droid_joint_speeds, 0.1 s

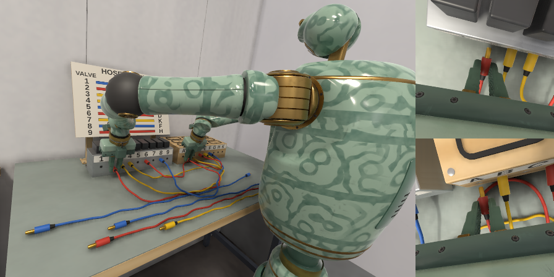R joints 87 -5 -107 58 -132 75 -128, 583 45 47, 37 0 -93, 0 -100 0, 15. L joints 87 52 -103 74 101 -65 44, 585 389 45, 27 0 -96, 0 -100 0, 15. Torso joints 364. Base. Camera -158 632 378, 71 -67 -23, -65 -74 15

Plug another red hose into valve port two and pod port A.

[-0.02, -0.06, 0.01, -0.16, 0.04, -0.03, -0.09, 1.00, -0.01, -0.06, 0.03, -0.12, 0.05, -0.01, -0.07, 1.00, 0.000, 0.000, 0.000, 0.00]
